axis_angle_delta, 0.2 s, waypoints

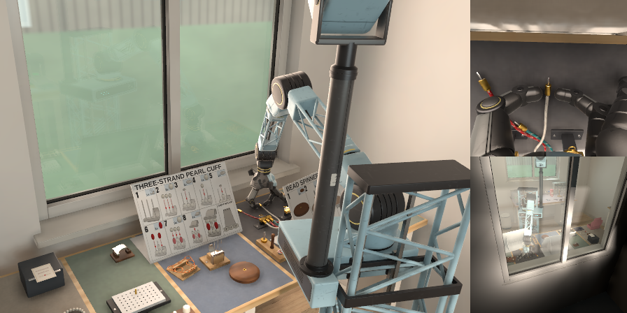R 793 99 3, 0 0 -100, 37 -93 0, 20, tips 0 -23 158, 30 124 157, 0 20 160, -30 123 158. Camera -957 645 1054, 89 -21 -40, -21 -98 4

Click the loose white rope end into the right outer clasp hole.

position: 0.0 0.0 -0.2; rotation: -0.50 0.86 0.03 0.1; gripper: 1.1; thumb: 0.0 0.5 0.0; index: 0.0 0.0 0.0; middle: 0.0 -0.5 0.0; ring: 0.0 0.2 -0.2
